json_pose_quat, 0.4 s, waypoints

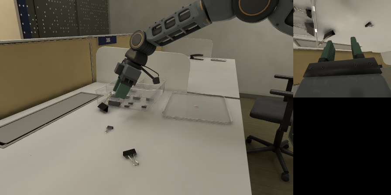R 728 -30 93, 38 26 -89, -59 81 -2, 46. Camera 388 571 312, 35 -88 -33, -93 -37 1
{"arm": {"position": [0.728, -0.030, 0.093], "rotation": [0.225, -0.304, 0.924, 0.064], "gripper": 0.046}}

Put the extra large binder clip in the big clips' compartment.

{"arm": {"position": [0.747, -0.028, 0.077], "rotation": [0.233, -0.089, 0.968, -0.005]}}
